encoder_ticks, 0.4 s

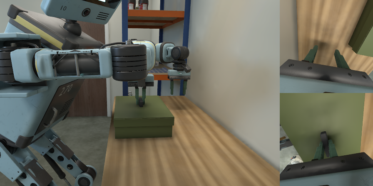R joints 124 6 -88 102 93 -91 -6, 404 53 99, 0 1 -100, 98 21 1, 16. L joints 125 42 -92 86 93 -91 -35, 584 263 100, 0 0 -100, -98 -19 0, 56. Torso joints 351. Base. Camera 499 -786 341, -11 97 -23, 99 12 1
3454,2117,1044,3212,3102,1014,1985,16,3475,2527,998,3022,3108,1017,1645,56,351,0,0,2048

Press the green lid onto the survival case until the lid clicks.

3452,2117,1030,3212,3098,1027,1984,0,3474,2526,998,3021,3108,1017,1644,56,351,0,0,2048
